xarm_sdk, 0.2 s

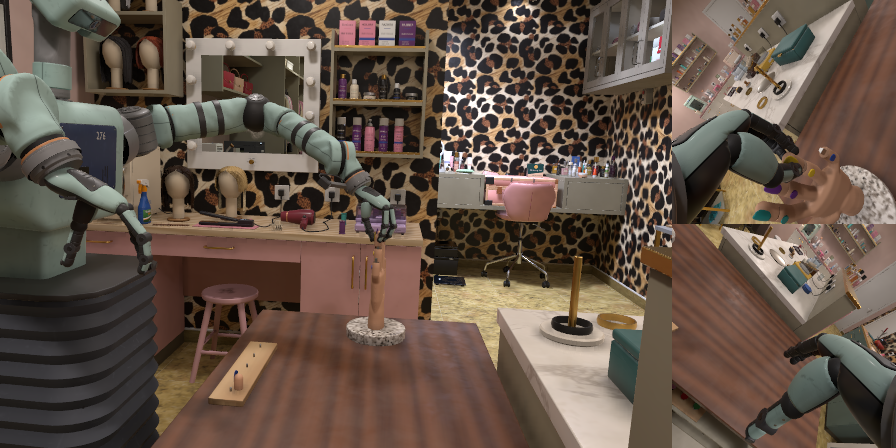R 323 -366 291, 0 0 -100, 100 0 0, 81, tips 13 -10 103, 18 89 104, 3 90 105. L 628 208 235, 7 -2 -100, -92 37 -7, 9, tips 13 -27 104, 21 -46 105, 6 -50 105. Base. Camera 669 -958 443, -11 98 -15, 99 12 3
right.set_servo_cartesian([323.4, -366.4, 291.3, -179.9, -0.1, 90.0])
right.set_gripper_position(850)
right.move_thumb(12.6, -10.3, 103.3)
right.move_index(17.8, 89.0, 104.3)
right.move_middle(3.4, 89.6, 105.3)
left.set_servo_cartesian([628.1, 208.0, 235.1, -175.9, 0.2, -112.0])
left.set_gripper_position(91)
left.move_thumb(12.5, -26.6, 104.2)
left.move_index(20.9, -46.1, 105.0)
left.move_middle(5.5, -49.6, 105.0)
base.move(0.0, 0.0, 0.0)

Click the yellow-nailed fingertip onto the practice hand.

right.set_servo_cartesian([323.6, -366.3, 291.3, -179.9, -0.1, 90.0])
left.set_servo_cartesian([627.9, 208.3, 229.6, -176.8, -1.0, -112.0])
left.set_gripper_position(0)
left.move_thumb(16.0, -49.1, 95.7)
left.move_index(17.4, -34.6, 100.0)
left.move_middle(4.5, -40.1, 101.0)
base.move(0.0, -0.2, 0.0)
